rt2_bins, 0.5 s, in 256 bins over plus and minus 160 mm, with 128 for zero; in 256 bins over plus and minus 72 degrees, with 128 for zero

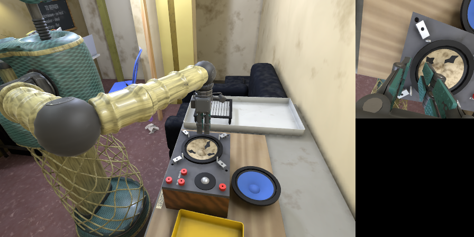R 714 -4 1049, 1 -7 -100, 9 -99 7, 27. Base. Camera 854 -664 1551, -30 78 -56, 95 31 -8

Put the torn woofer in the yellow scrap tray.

0 128 127 109 128 129 128 193 128 128 128
